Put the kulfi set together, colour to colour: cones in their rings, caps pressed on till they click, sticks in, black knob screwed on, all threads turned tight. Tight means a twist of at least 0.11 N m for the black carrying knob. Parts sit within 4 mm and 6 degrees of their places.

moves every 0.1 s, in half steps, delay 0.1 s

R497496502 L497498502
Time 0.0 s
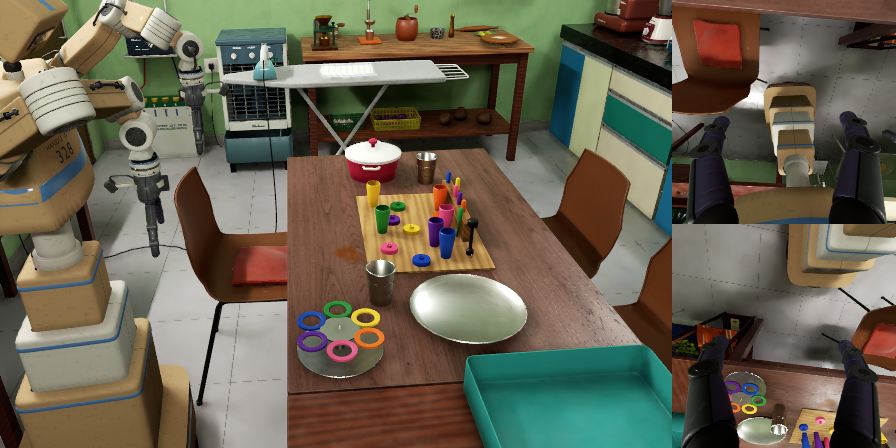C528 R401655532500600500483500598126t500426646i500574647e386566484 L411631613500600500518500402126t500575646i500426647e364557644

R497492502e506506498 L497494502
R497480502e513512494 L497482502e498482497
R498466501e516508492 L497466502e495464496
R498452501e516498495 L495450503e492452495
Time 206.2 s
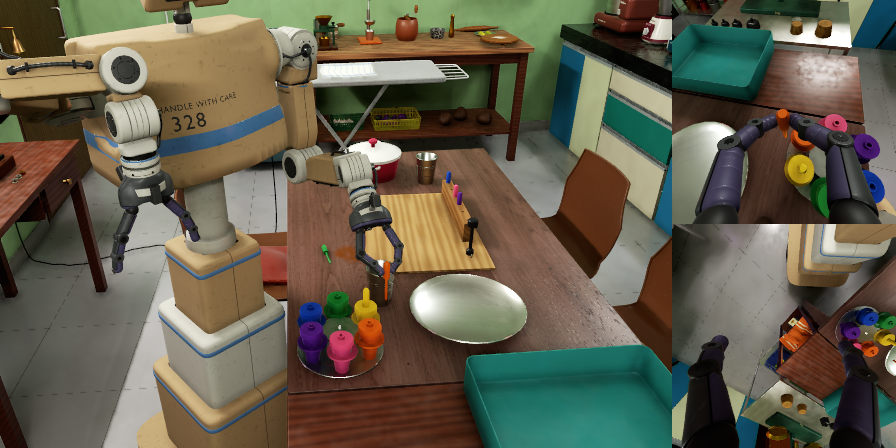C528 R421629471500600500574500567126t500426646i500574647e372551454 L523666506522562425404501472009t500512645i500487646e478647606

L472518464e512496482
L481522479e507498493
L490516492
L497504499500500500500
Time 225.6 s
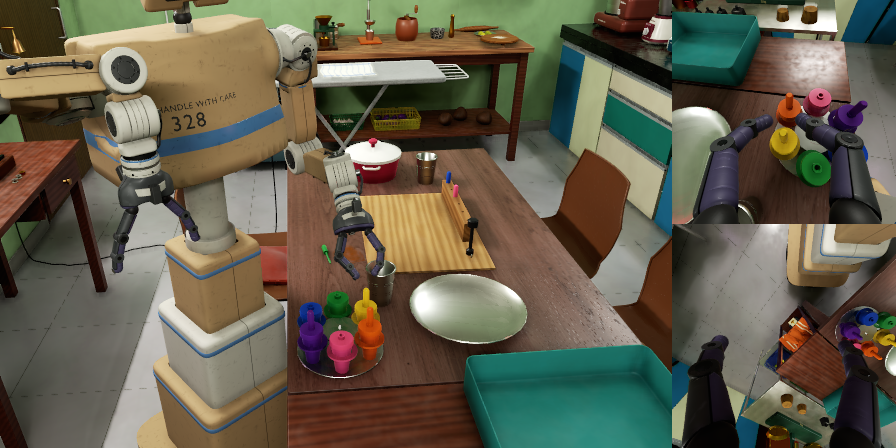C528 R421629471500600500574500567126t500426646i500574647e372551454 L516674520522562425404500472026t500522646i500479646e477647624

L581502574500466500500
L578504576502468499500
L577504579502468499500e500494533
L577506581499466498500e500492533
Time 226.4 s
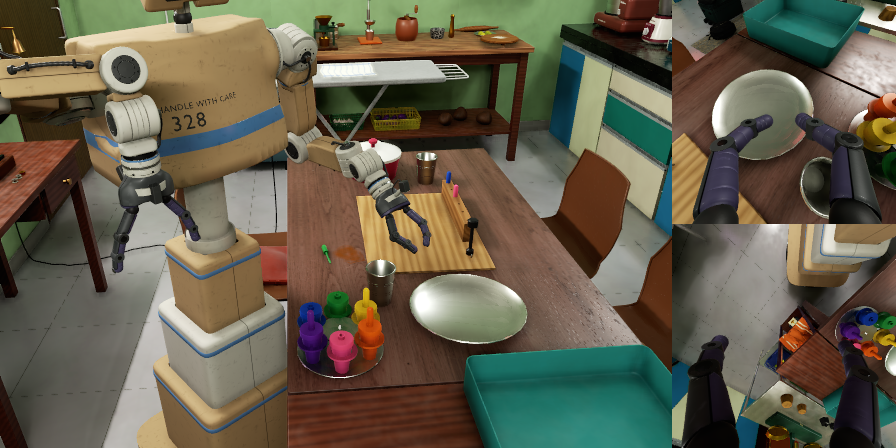C528 R421629471500600500574500567126t500426646i500574647e372551454 L549676552553562442426500432026t500522646i500479646e476644639

L564506592502466499500
L560506592500468500500
L556504593500470500500
L555504595502468499500
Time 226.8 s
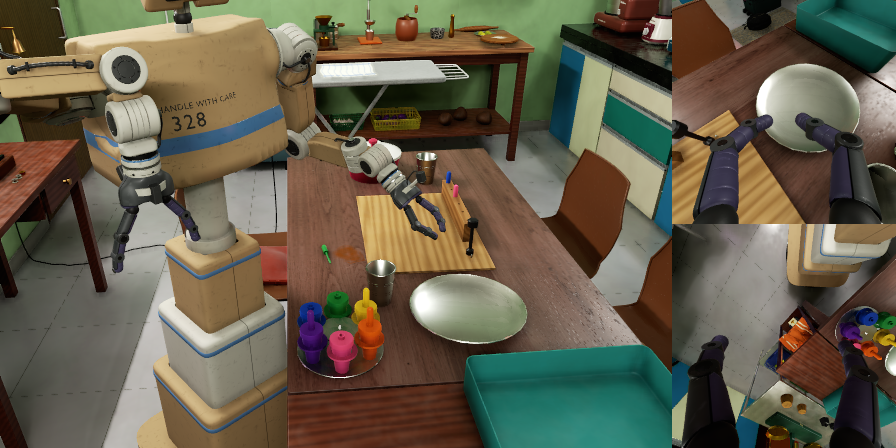C528 R421629471500600500574500567126t500426646i500574647e372551454 L563678571565562456444500417026t500522646i500479646e475643643

L552504598502468499500e501494516
L550504599499468498500e504492517
L546504599499468498500
L542504601500468500500
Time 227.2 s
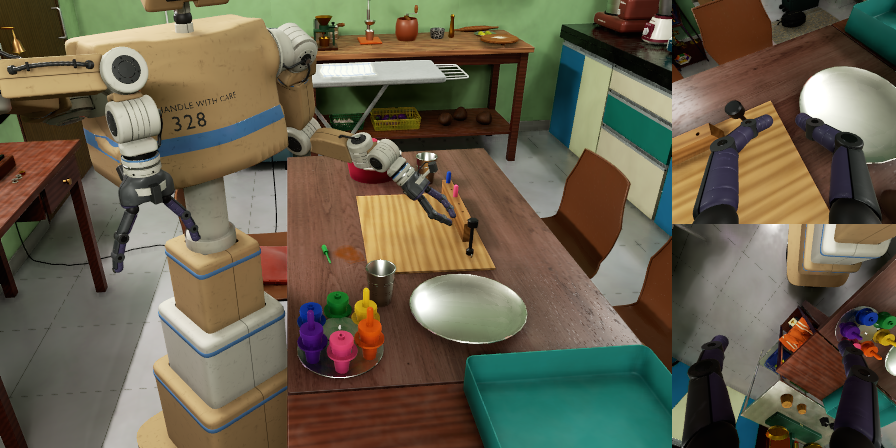C528 R421629471500600500574500567126t500426646i500574647e372551454 L574679591573562471463500407026t500522646i500479646e475641647

L539504604500468500500
L537504605502468499500
L534506607502466499500e507496507
L531504606502466499500
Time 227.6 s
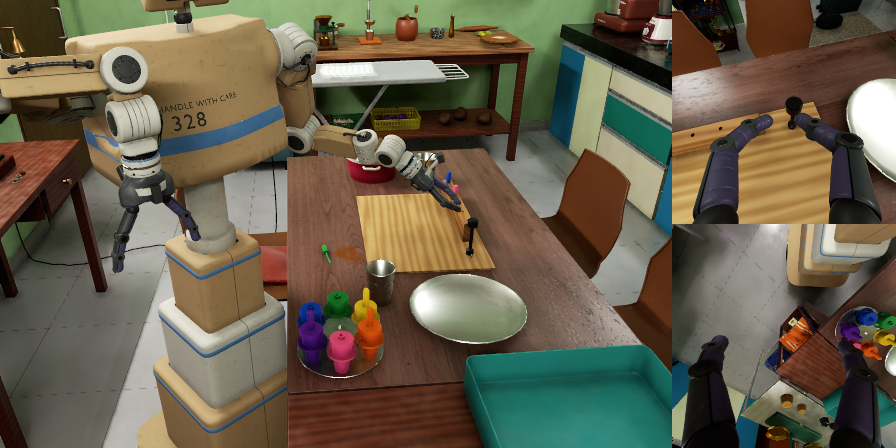C528 R421629471500600500574500567126t500426646i500574647e372551454 L582681613578562488485500401026t500522646i500479646e475640649

L528504606500468500500
L525504608500468500500
L522504610500466500500
L517502606502466499500e515498505
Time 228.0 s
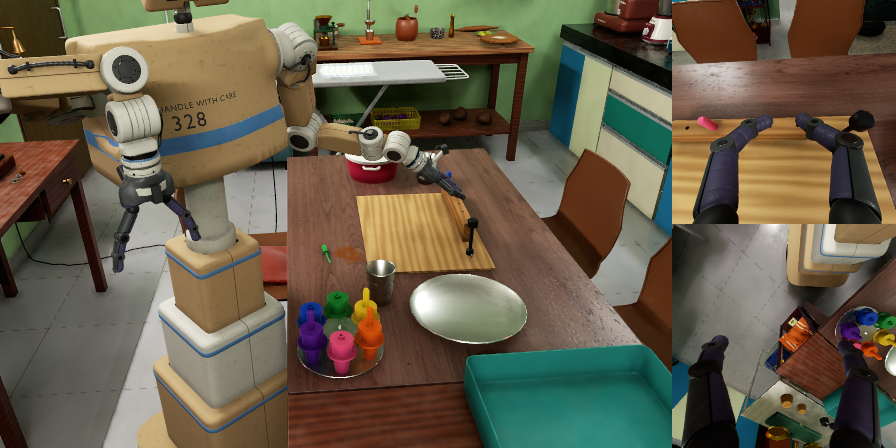C528 R421629471500600500574500567126t500426646i500574647e372551454 L588682636578562506508500400026t500522646i500479646e476640650

L514502598502464499500e518498502
L510504589500464500500
L509504576500470500500
L506506568500478500500
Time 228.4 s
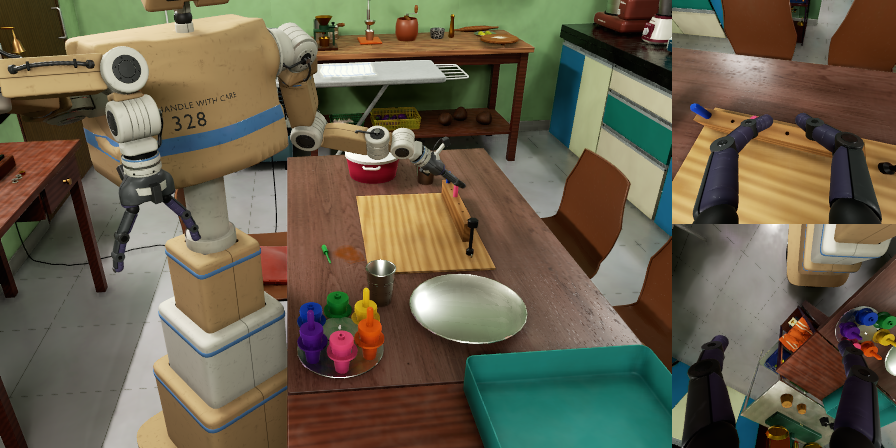C528 R421629471500600500574500567126t500426646i500574647e372551454 L591684656575562524532499405026t500522646i500479646e480639650

L503508553
L502510539
L500506522
hold
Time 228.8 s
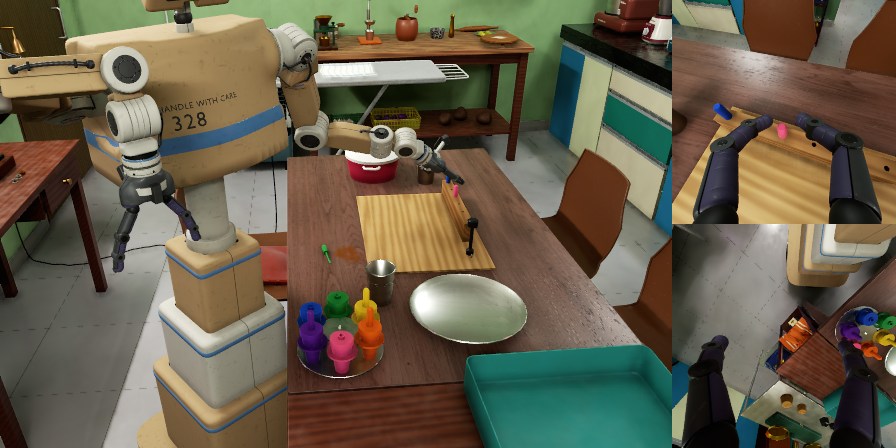C528 R421629471500600500574500567126t500426646i500574647e372551454 L592686666573562530538499408026t500522646i500479646e482639650

hold
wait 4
L497498499
L494498499
hold
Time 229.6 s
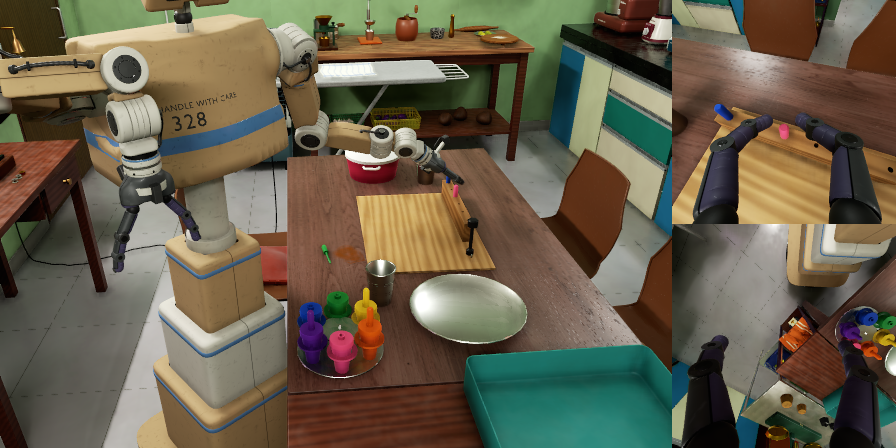C528 R421629471500600500574500567126t500426646i500574647e372551454 L592686666573562530538500408026t500522646i500479646e482639651

hold
L498496501
hold
L498502501
L498516501
L497526502
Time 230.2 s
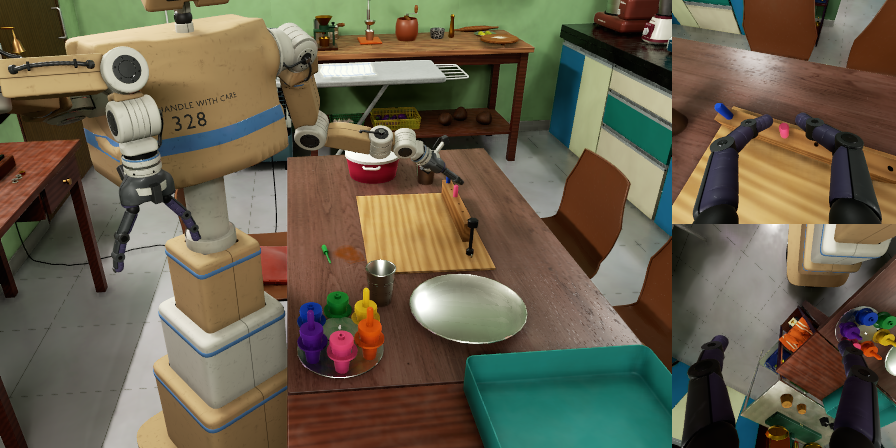C528 R421629471500600500574500567126t500426646i500574647e372551454 L592687666573562530538500408026t500522646i500479646e482639650

L497532502e508502495
L498532501e511502495
L498528501e510502493
L497518499t500496500i500504500e507502493
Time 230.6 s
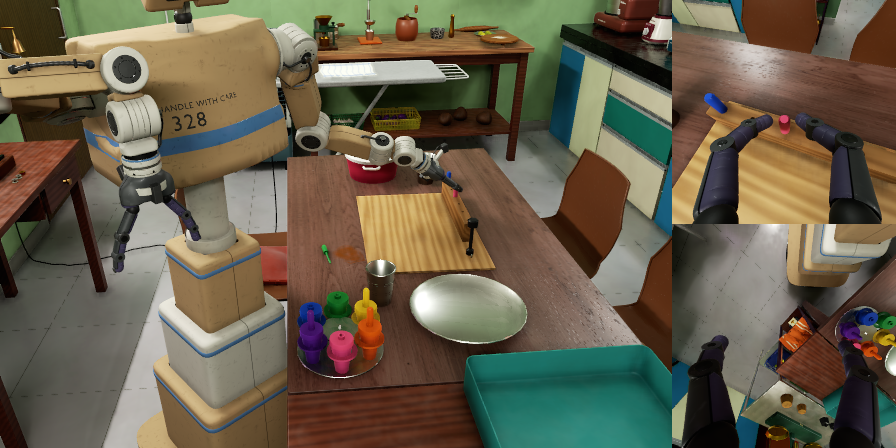C528 R421629471500600500574500567126t500426646i500574647e372551454 L592694666573562530538500408026t500522646i500479646e483640649

L496510501e504502495
L497502499t500496500e503502498
Lt500496500i500504500e502500499
Lt500496500i500504500
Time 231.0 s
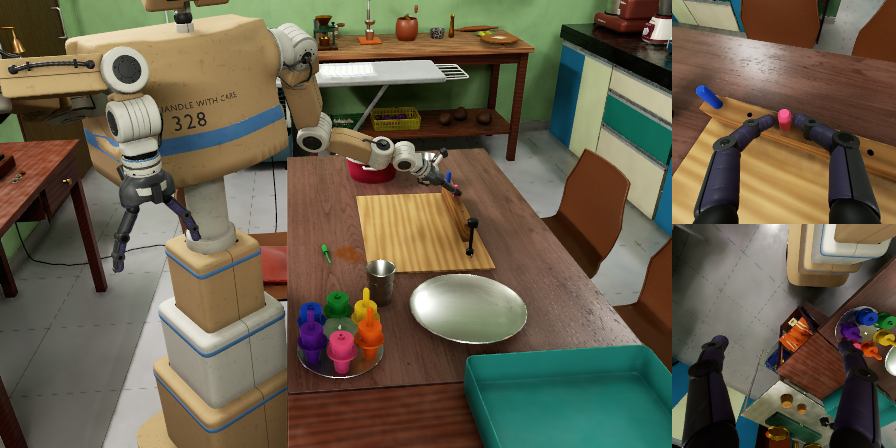C528 R421629471500600500574500567126t500426646i500574647e372551454 L592697666573562530538500408019t500518646i500483646e484640648

Lt500496500
Lt500496500i500504500
Lt500499500i500500501
Lt500496499i500506498
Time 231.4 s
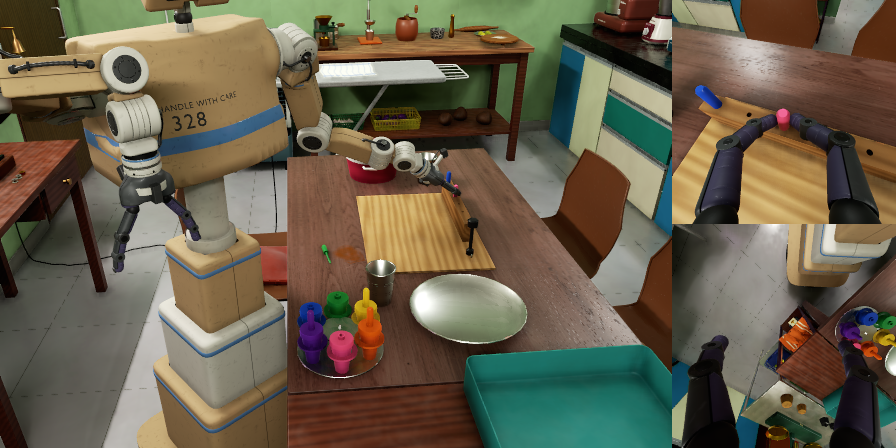C528 R421629471500600500574500567126t500426646i500574647e372551454 L592697666573562530538500408012t500514646i500485646e484640648

Lt500493497i500512495
Lt500490495i500516492
Li500515493
Lt500490496i500516494
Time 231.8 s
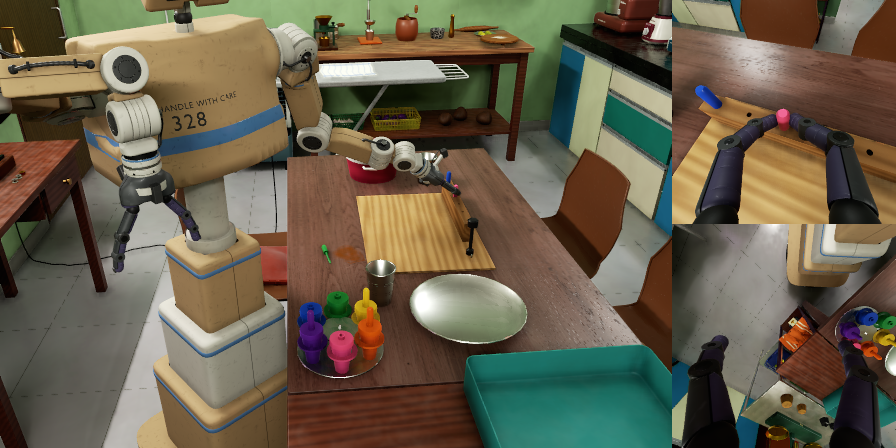C528 R421629471500600500574500567126t500426646i500574647e372551454 L592697666573562530538500408009t500513646i500487646e484640648

L498488501i500515494
L498470501
L496444498
L495414492
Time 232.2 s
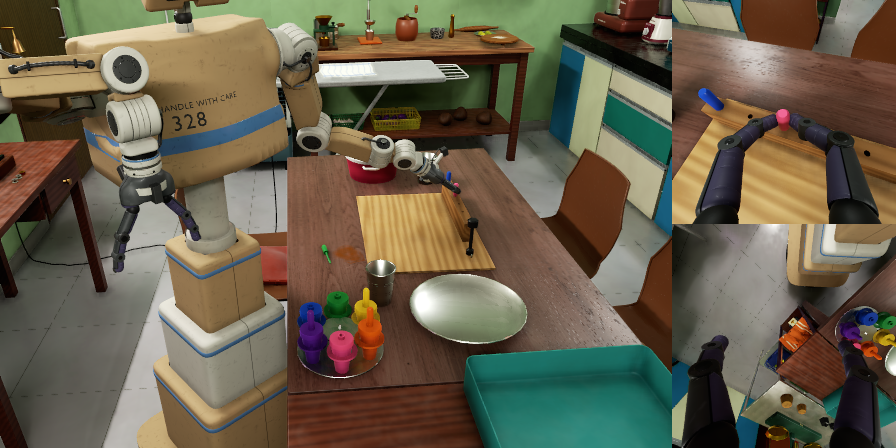C528 R421629471500600500574500567126t500426646i500574647e372551454 L592694666573562530538500408009t500512645i500487646e483640649

L492406469502506499500e481492519
L487422439502518499500e479494516
L482448409500528500500e476498506
L477470395498534501500e477504498
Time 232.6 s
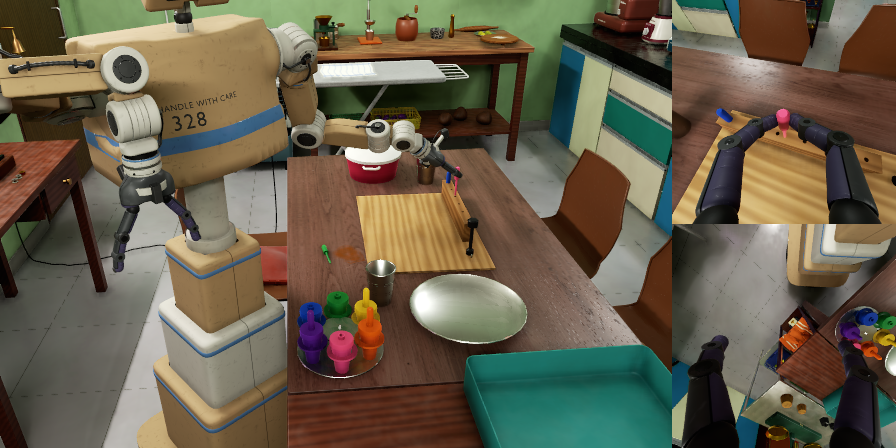C528 R421629471500600500574500567126t500426646i500574647e372551454 L590678660574561526533500406009t500512646i500487646e479638652

L474480386500536500500e480504494
L472484387500534500500e484504494
L471484385500534500500e488504493
L469484386498534501500e493504493
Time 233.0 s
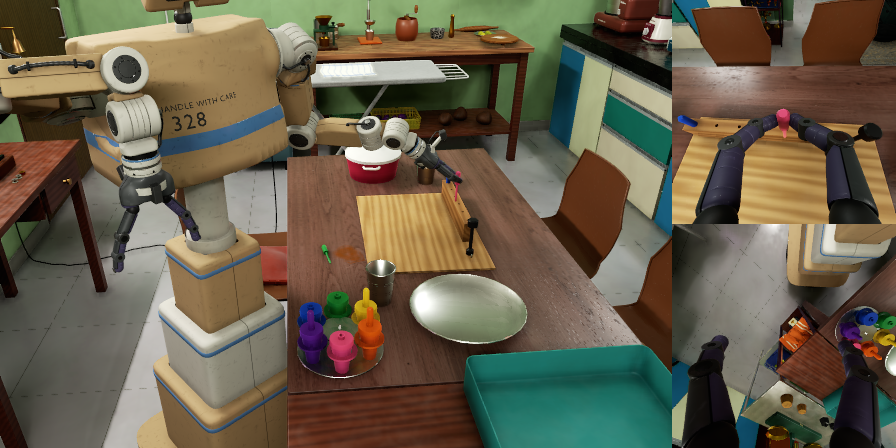C528 R421629471500600500574500567126t500426646i500574647e372551454 L586673637578562508510501401009t500512646i500487646e475639652

L465484387498534501500e493504490
L462484386497534499500e495506489
L461484389499534498500e500506488
L461484392500532500500e506508487
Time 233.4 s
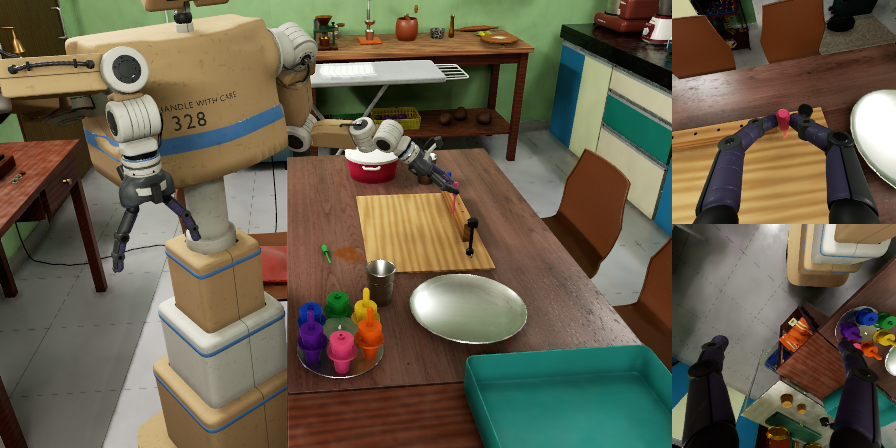C528 R421629471500600500574500567126t500426646i500574647e372551454 L579671613578562490486500401009t500512646i500487646e473640650

L459484393500532500500
L456486392498532501500
L452484393498534501500
L451484396500532500500
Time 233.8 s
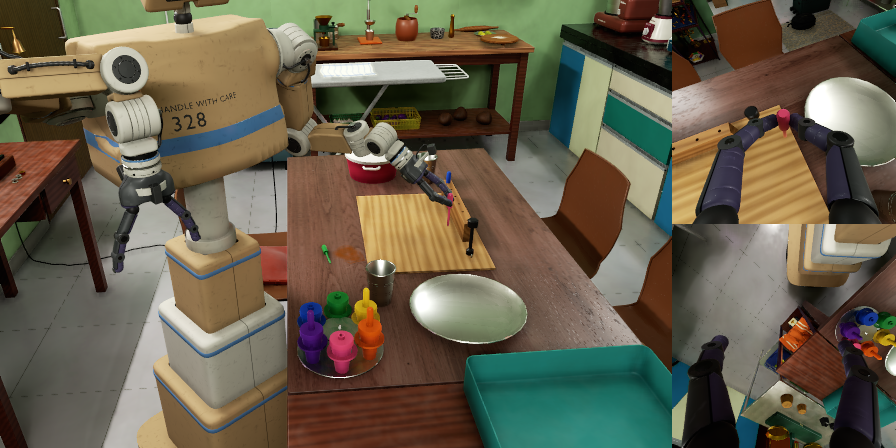C528 R421629471500600500574500567126t500426646i500574647e372551454 L571668589573562472464500407009t500512646i500487646e474642646

L448484395500532500500
L446484395498532501500e519508471
L444484396498534501500e524508470
L442484397498534501500e522510464
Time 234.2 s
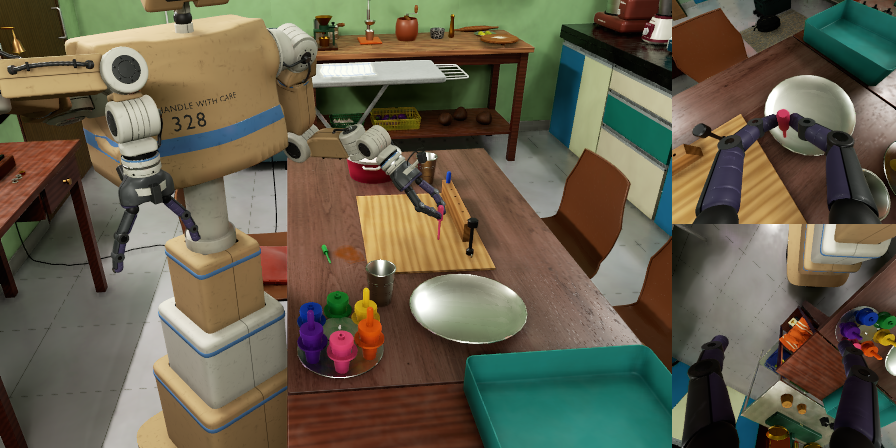C528 R421629471500600500574500567126t500426646i500574647e372551454 L560665567565563457444501417009t500512646i500487646e476644640

L440486401498532501500e520510458
L437484400500532500500e520510454
L436486401500532500500e519508449
L434484402498532501500e518508443
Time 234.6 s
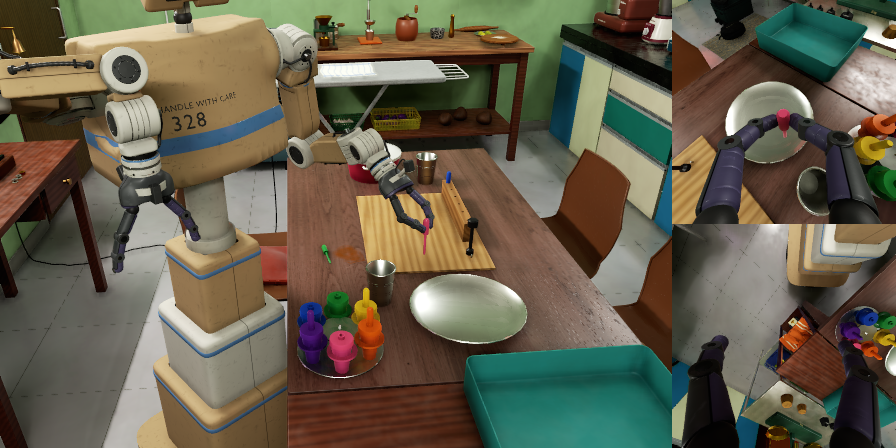C528 R421629471500600500574500567126t500426646i500574647e372551454 L548662546553563443427500432009t500512646i500487646e480646632

L430484403498534501500e515506438
L429484405498534501500e511504433
L426484405498534501500
L426486408500534500500
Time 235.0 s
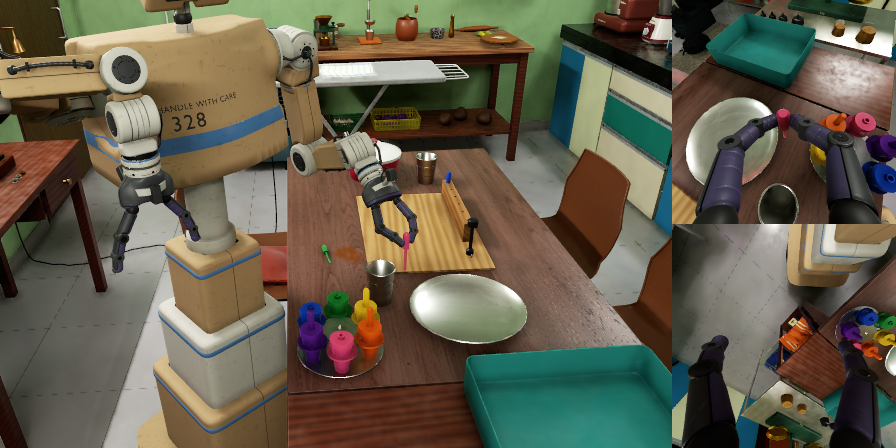C528 R421629471500600500574500567126t500426646i500574647e372551454 L534659525539563432413500450009t500512646i500487646e483647620

L425484410500534500500
L422482410498534501500
L422484413499534503500e498486420
L420488414501536502500
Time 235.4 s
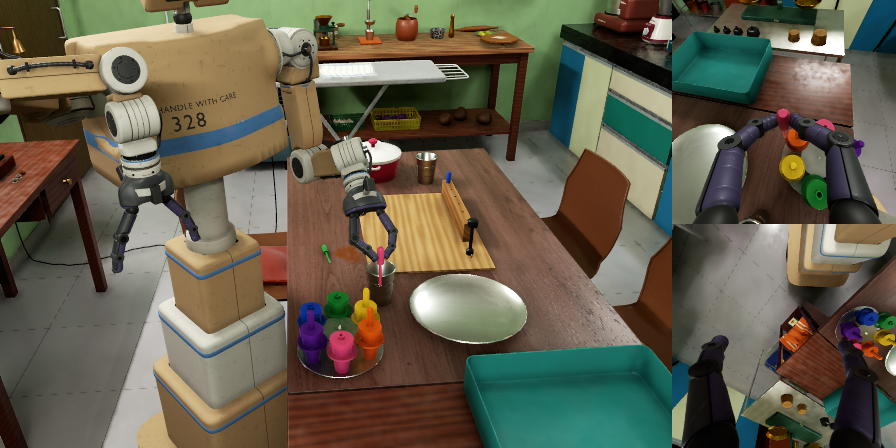C528 R421629471500600500574500567126t500426646i500574647e372551454 L519656506522563425404500472009t500512646i500487646e483646605

L428500425500534500500
L440516441498526501500
L459534460498516501500
L481554481
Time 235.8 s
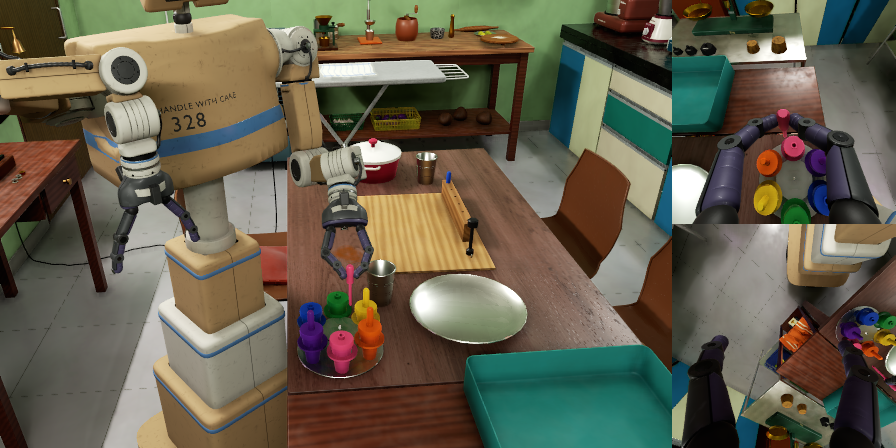C528 R420629471500600500574500567126t500426646i500574647e372551454 L503657489505563423400500494009t500512646i500487646e483643593

L496562498
L501558504
L502536506
hold
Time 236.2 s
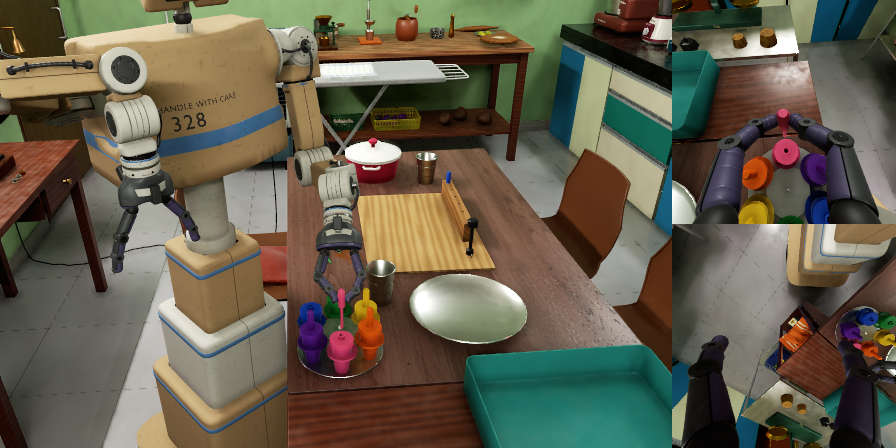C528 R421629471500600500574500567126t500426646i500574647e372551454 L501668486502563422400500497009t500512646i500487646e485644596

L501502504
hold
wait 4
L503498505
hold
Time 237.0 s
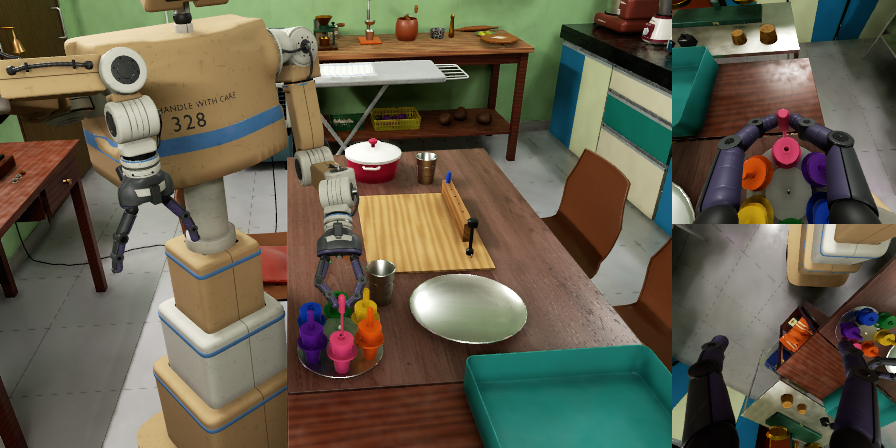C528 R420629471500600500574500567126t500426646i500574647e372551454 L501671487502563422400500497009t500512646i500487646e485644597

L501496504
hold
hold
L495502515
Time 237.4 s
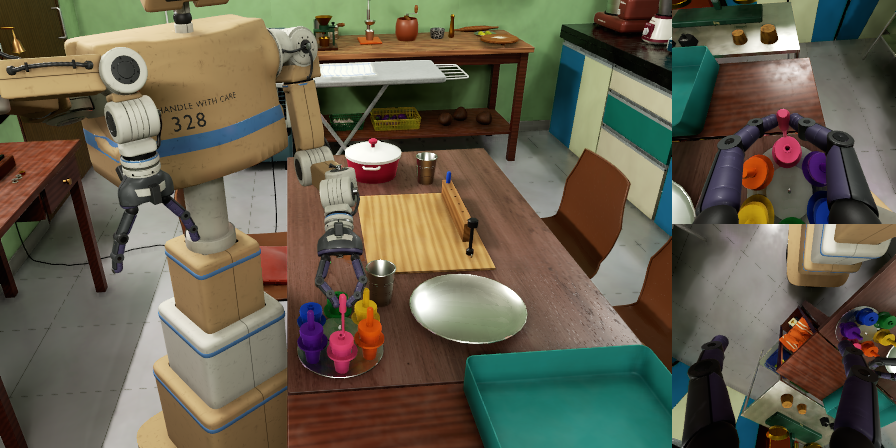C528 R420629471500600500574500567126t500426646i500574647e372551454 L501671487502563422400500497009t500512646i500487646e485644597

L495506525
L495512525
L498516516
L498518508
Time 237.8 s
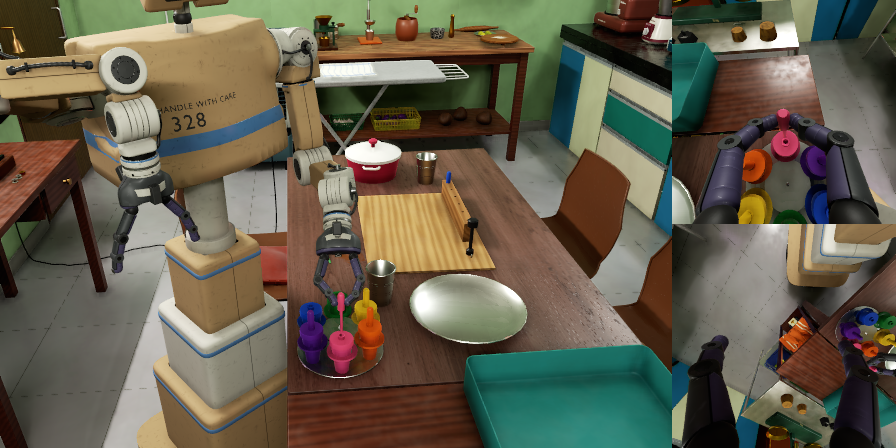C528 R420629471500600500574500567126t500426646i500574647e372551454 L500672490502563422400500497009t500512646i500487646e484645600

L501520504
L501530504
L501542504e508500505
L499552503
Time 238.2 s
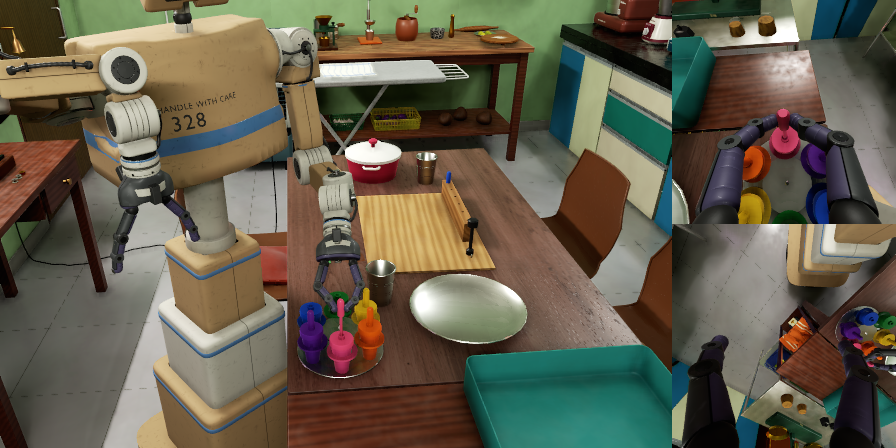C528 R420629471500600500574500567126t500426646i500574647e372551454 L500677491502563422400500497009t500512646i500487646e484646602

L499552503
L499542503
L499526503
hold
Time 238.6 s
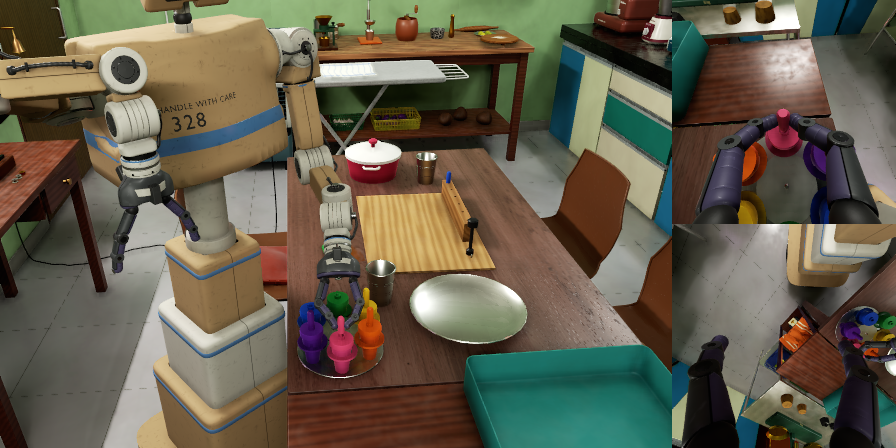C528 R421629471500600500574500567126t500426646i500574647e372551454 L500688491502563422400500497009t500512646i500487646e484646602

L499502503
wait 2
Lt500495498i500508497
Lt500501500i500501500
Lt500502500i500498500
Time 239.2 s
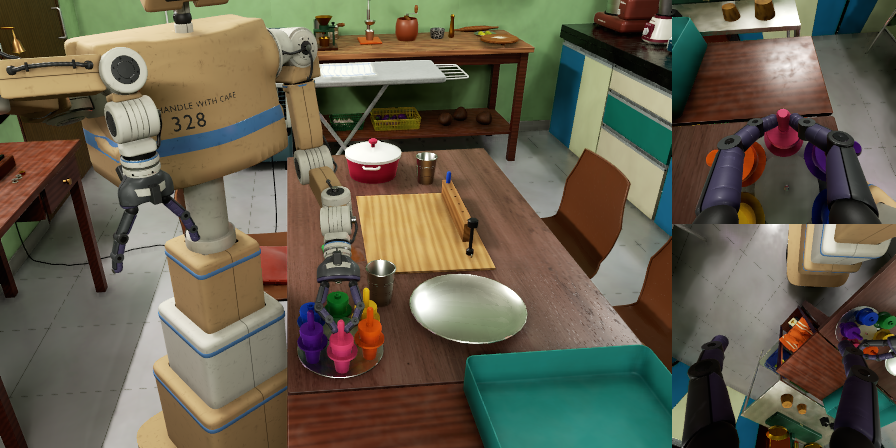C528 R420629471500600500574500567126t500426646i500574647e372551454 L500690491502563422400500497009t500512646i500487646e484646602

Lt500504500i500496500
hold
hold
Lt500502500
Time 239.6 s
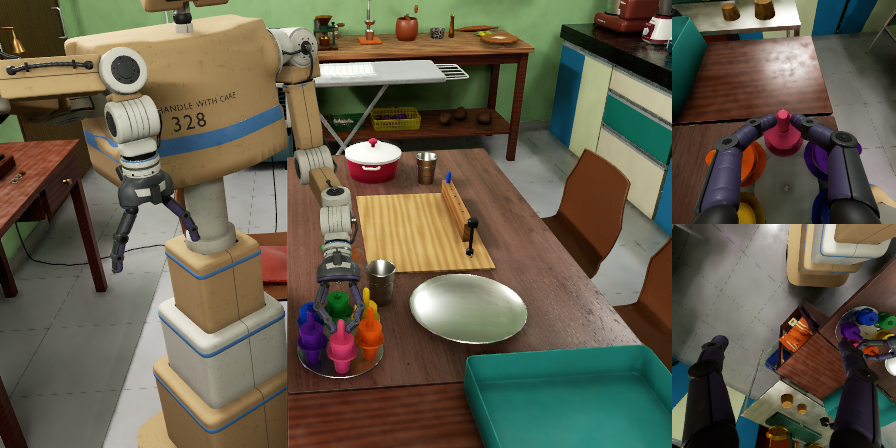C528 R420629471500600500574500567126t500426646i500574647e372551454 L500690491502563422400500497016t500516646i500484646e484646602

Lt500502500i500499500
hold
hold
Li500499500
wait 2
L499480503
L503460505t500503500i500497500
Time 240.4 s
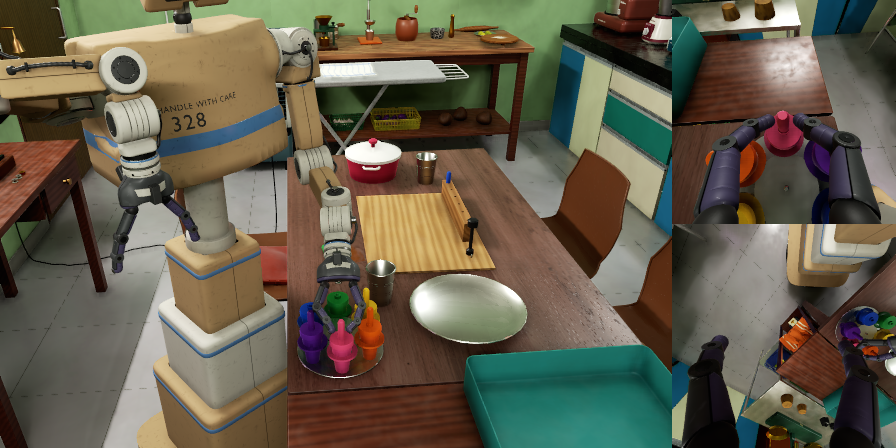C528 R420629471500600500574500567126t500426646i500574647e372551454 L500690491502563422400500497020t500519646i500482646e484646602

L519442521500498500500
L538438540500492500500
L557456558500480500500
L569476572500466500500e497506554
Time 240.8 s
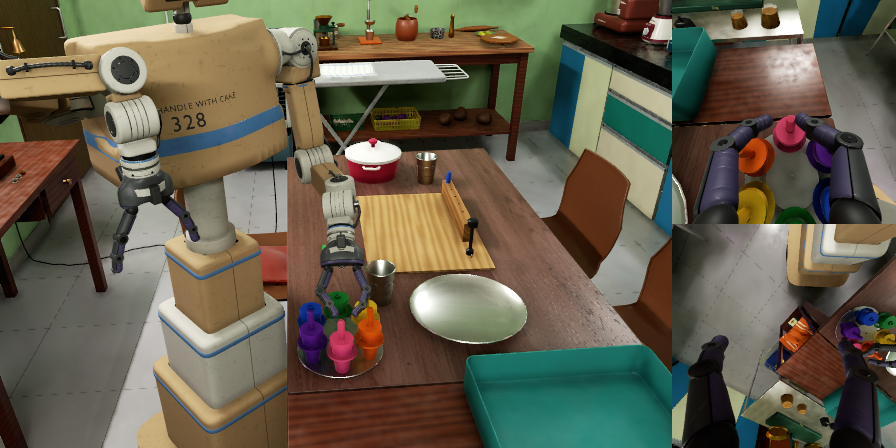C528 R420629471500600500574500567126t500426646i500574647e372551454 L504680495504563422400500495026t500521646i500479646e485646605

L577492581500462500500e497504562
L579498585500464500500e496502560
L581502588500466500500e493500559
L578502590499466498500e492498558
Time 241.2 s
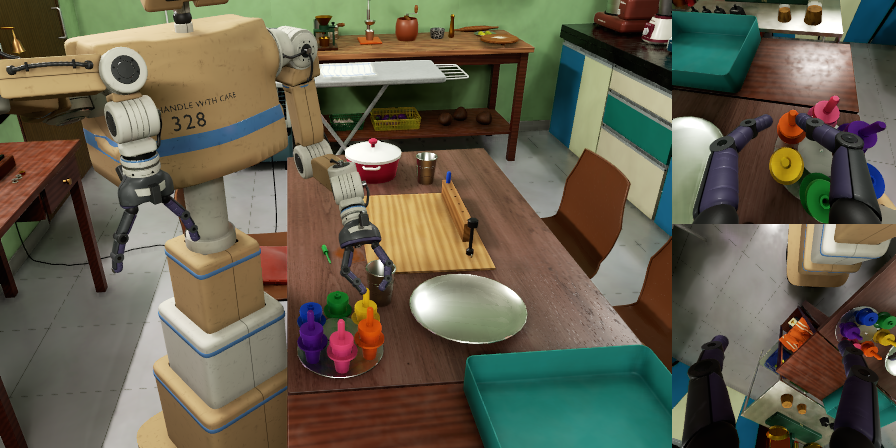C528 R420629471500600500574500567126t500426646i500574647e372551454 L519677510522563426404500471026t500522646i500479646e484647617

L574502592499466498500e493496555
L575504597500466500500
L572504596500466500500
L569502596501466497500
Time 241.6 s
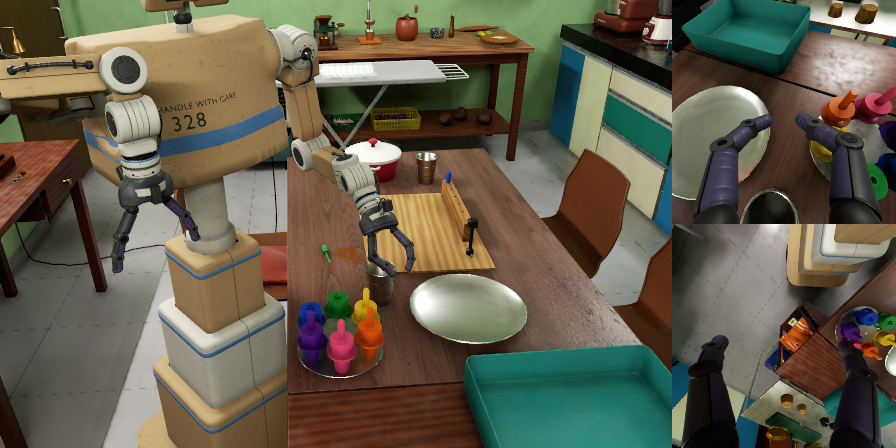C528 R421629471500600500574500567126t500426646i500574647e372551454 L536678529539563433414499449026t500522646i500479646e482646630

L567502599501466497500
L564502602500468500500
L562504603500468500500e496486541
L562504606502468499500
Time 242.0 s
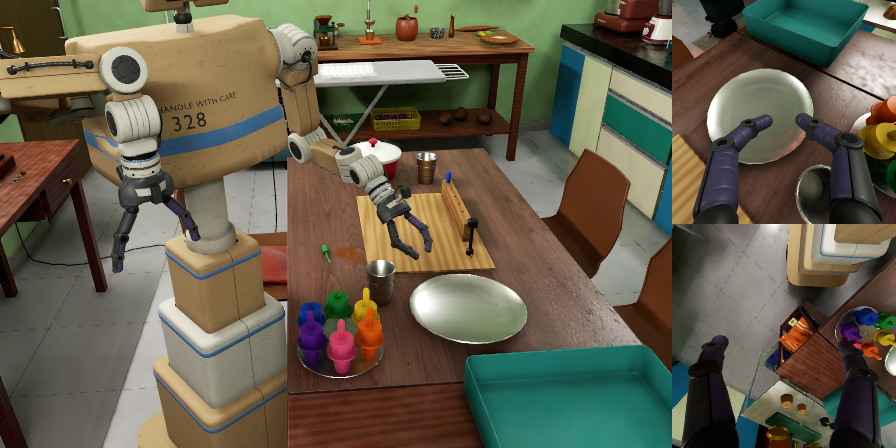C528 R421629471500600500574500567126t500426646i500574647e372551454 L550679550554563443428500431026t500522646i500479646e479644639

L558504603502468499500
L554502605500468500500
L551502608499468498500
L549502609501468497500e493488526
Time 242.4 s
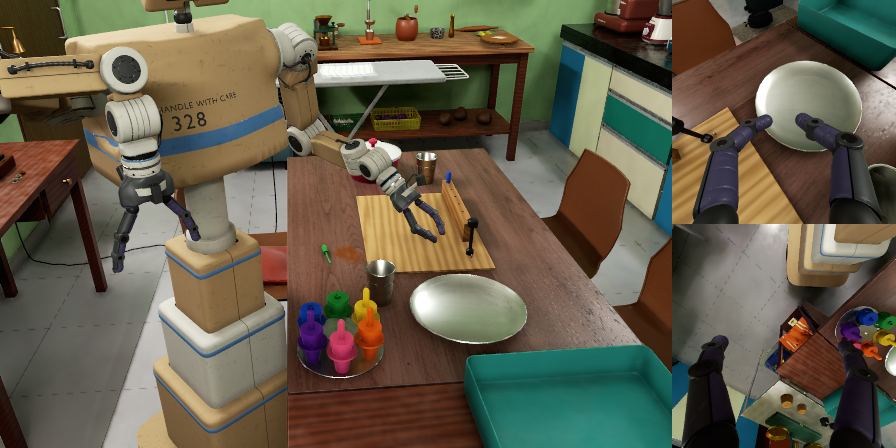C528 R421629471500600500574500567126t500426646i500574647e372551454 L562680572565563457445500417026t500522646i500479646e478641647

L547502608502468499500e496488524
L545504609500468500500e497488521
L541502611500468500500e496490519
L538502614502468499500e496490517
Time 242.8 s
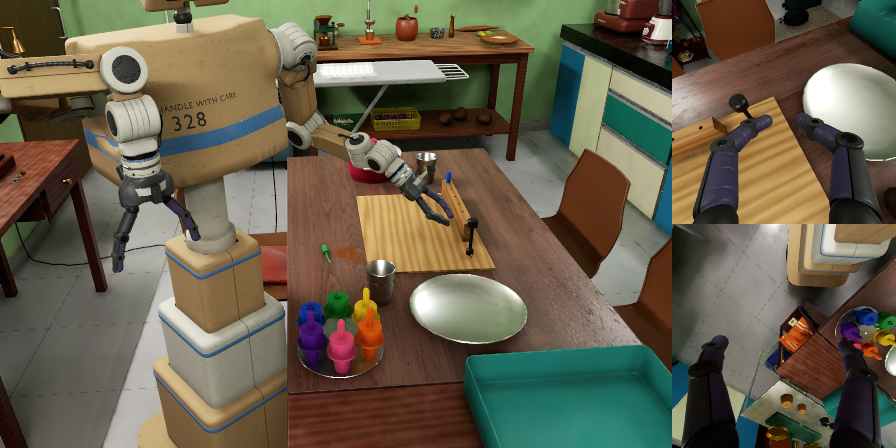C528 R421629471500600500574500567126t500426646i500574647e372551454 L573681594573562472465500406026t500522646i500479646e476638653

L536502615502466499500e498492516
L533502612502468499500
L531502614500468500500
L528502613500468500500
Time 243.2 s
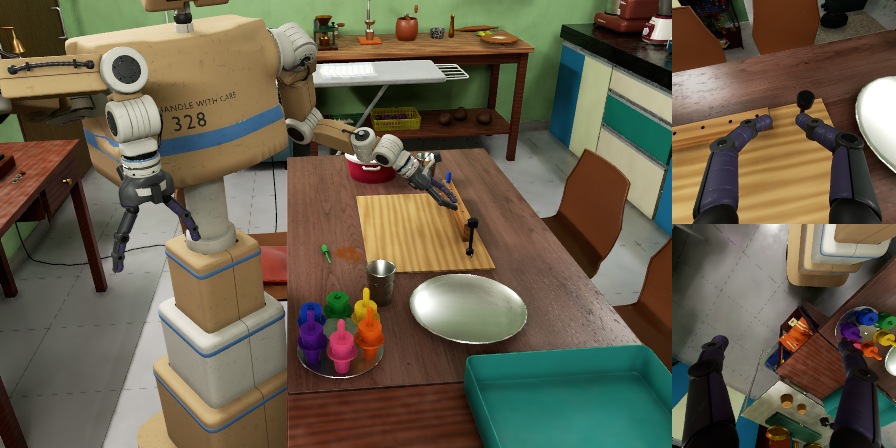C528 R421629471500600500574500567126t500426646i500574647e372551454 L581682618578562490487500401026t500522646i500479646e476636656

L526502617502468499500
L522502615502468499500e510492508
L519502617500468500500e514492510
L518502619500466500500e516494506
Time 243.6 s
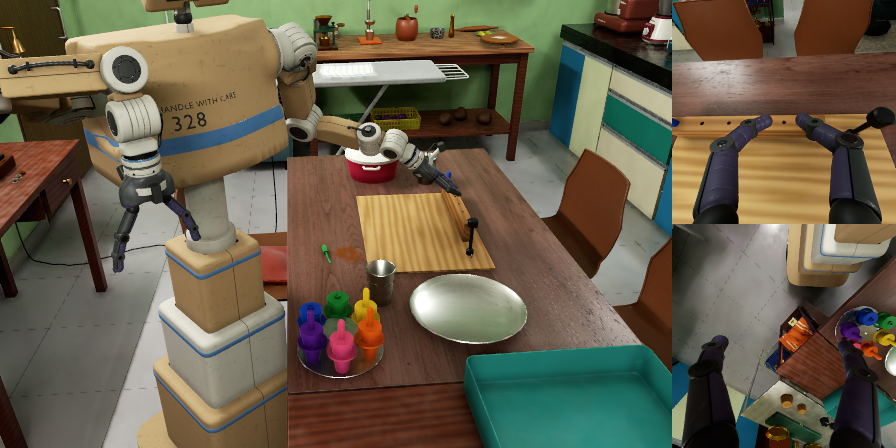C528 R421629471500600500574500567126t500426646i500574647e372551454 L586683642578562507509500400026t500522646i500479646e476635658

L514502617502466499500e517496504
L510500615502466499500e521496503
L508500612502464499500e524498501
L506500601500464500500
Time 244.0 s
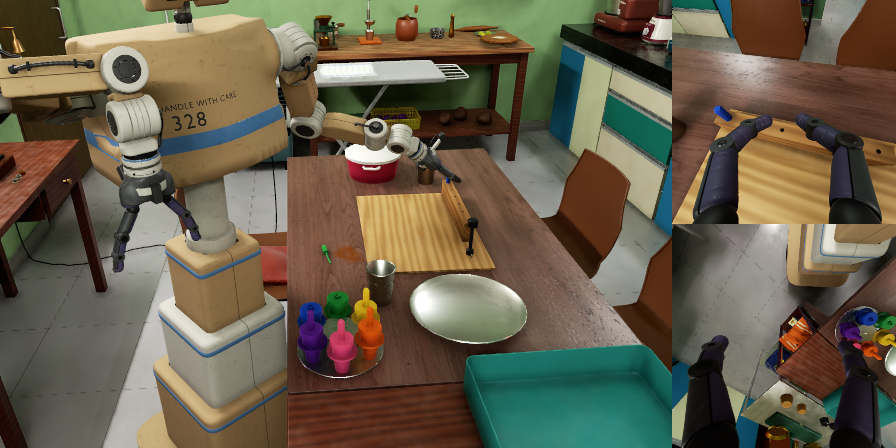C528 R421629471500600500574500567126t500426646i500574647e372551454 L590684667574562525532500405026t500522646i500479646e480634660

L503502589500468500500
L501502575500474500500
L500506559
L501506545
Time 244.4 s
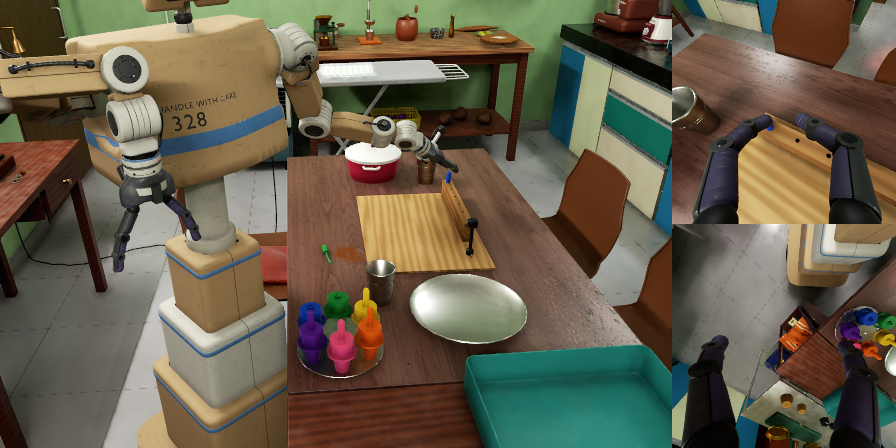C528 R421629471500600500574500567126t500426646i500574647e372551454 L591685686567562541552499415026t500522646i500479646e485634659

L499502524
hold
hold
hold
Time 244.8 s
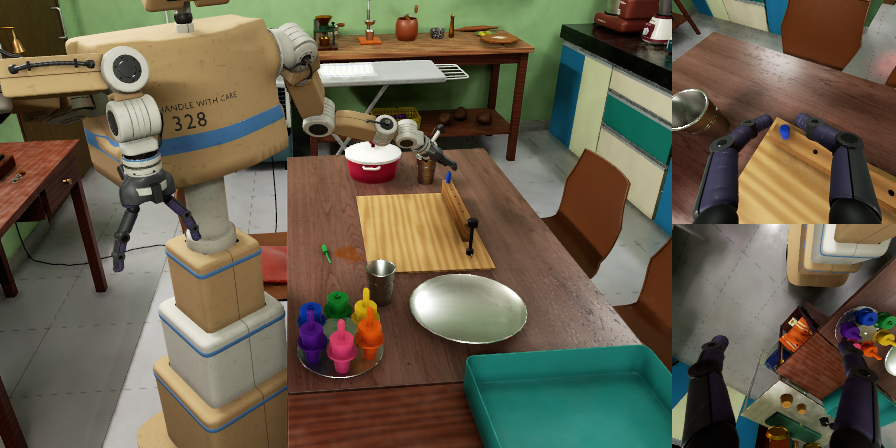C528 R421629471500600500574500567126t500426646i500574647e372551454 L591686693566562542554500416026t500522646i500479646e487633659

hold
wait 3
L494496499
hold
hold
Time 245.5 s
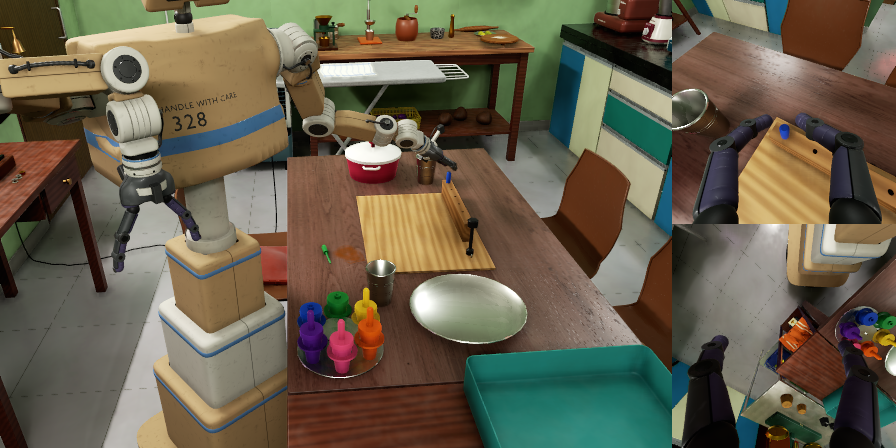C528 R421629471500600500574500567126t500426646i500574647e372551454 L591686692566562542554500416026t500522646i500479646e487633659

hold
L497510499
L497524499
L496532501e512502492
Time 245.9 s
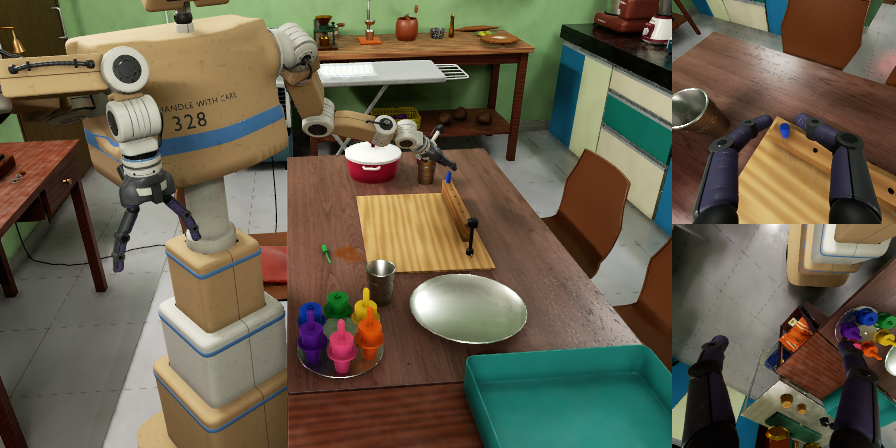C528 R421629471500600500574500567126t500426646i500574647e372551454 L591687692566562542554500416026t500522646i500479646e487633659

L494532499e512502492
L496530501e512504490
L497524499t500496500i500504500e512506490
L497514499e510502493
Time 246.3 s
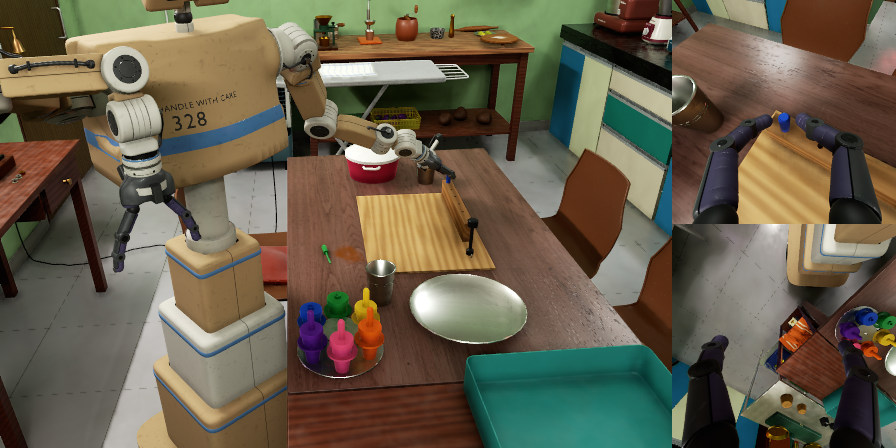C528 R421629471500600500574500567126t500426646i500574647e372551454 L591695692566562542554500416026t500522646i500479646e489634657

L497504499t500496500i500504500e505500497
Lt500496500i500504500e503500498
L498498501t500496500i500504500
Lt500496500i500504500
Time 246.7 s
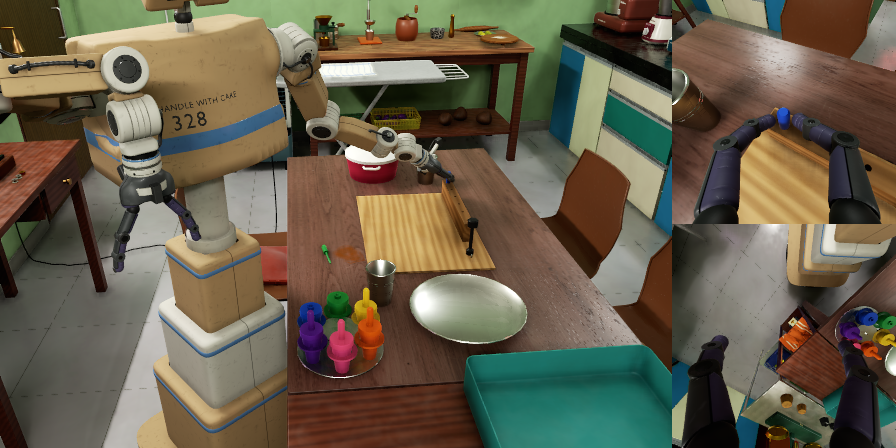C528 R421629471500600500574500567126t500426646i500574647e372551454 L591697692566562542554500416018t500517646i500483646e490634656

Lt500496500i500504500
Lt500498500i500504500
Lt500497499i500505498
Lt500494497i500511495
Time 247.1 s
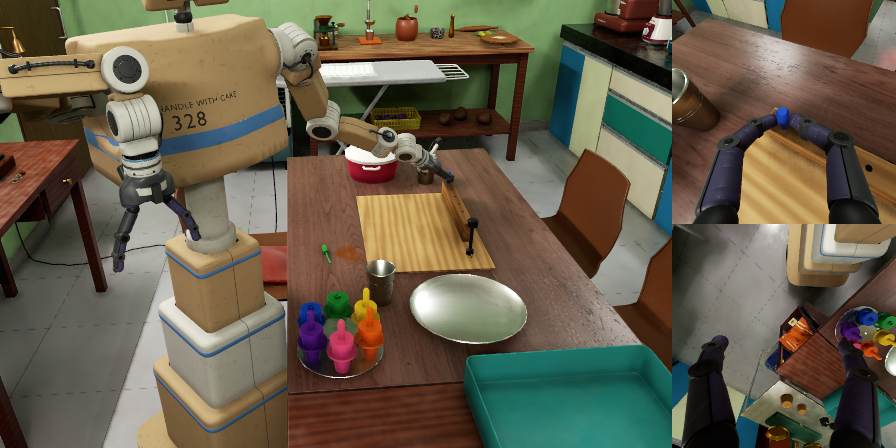C528 R421629471500600500574500567126t500426646i500574647e372551454 L591697692566562542554500416012t500514646i500486647e490634656

L497496499t500490495i500516492
Li500514494
Lt500490496i500515494
L498494501
